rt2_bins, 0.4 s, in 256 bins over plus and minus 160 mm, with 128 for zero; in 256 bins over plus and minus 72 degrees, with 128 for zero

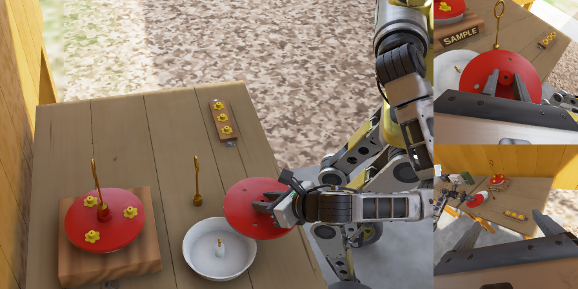R 341 -82 357, 42 78 -47, 87 -49 -4, 110. L 300 497 105, 72 -40 -57, -48 -87 1, 31. Base. Camera 214 1278 1022, 18 -70 -69, -97 -25 0

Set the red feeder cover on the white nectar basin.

0 128 128 128 128 128 128 0 168 177 126 128 128 128 255 128 128 128
